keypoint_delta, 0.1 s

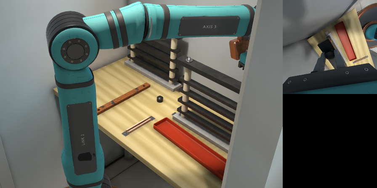R 358 646 972, 0 100 0, -90 0 -43, 28. Camera 945, 0 57 82, 100 0 0

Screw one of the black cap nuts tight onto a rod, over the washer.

R500500500477501479524500522
